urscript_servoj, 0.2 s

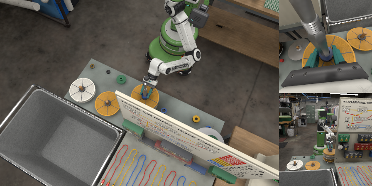R joints -65 48 70 114 -29 -74 153, 906 54 209, 79 -1 -61, -2 -100 0, 44. Torso joints 384. Base. Camera 1382 263 1548, -33 -17 -93, -44 90 -1
servoj([-1.1387, 0.8310, 1.2301, 1.9964, -0.5061, -1.2863, 2.6706])
rq_move(136)
set_torso([0.384])
set_base([0.000, 0.000, 0.0000])

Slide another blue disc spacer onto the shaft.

servoj([-1.1560, 0.8355, 1.2675, 1.9819, -0.5022, -1.2513, 2.6583])
rq_move(163)
